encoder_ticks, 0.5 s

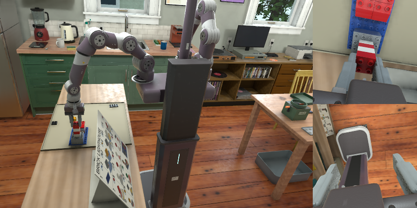R joints -4 -8 28 126 0 34 4, 303 -174 303, 0 0 -100, 0 -100 0, 94. L joints 106 43 23 92 1 22 -112, -50 576 127, 0 1 -100, -10 -100 -1, 30. Torso joints 875. Base. Camera -1125 496 866, 82 -28 -50, -28 -96 8
2005,1956,2368,3484,2048,2433,2091,94,3253,2540,2304,3094,2054,2298,775,30,875,0,0,2048

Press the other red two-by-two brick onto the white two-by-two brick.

2006,1955,2367,3483,2049,2436,2089,94,3254,2528,2309,3106,2055,2292,773,44,874,0,0,2048
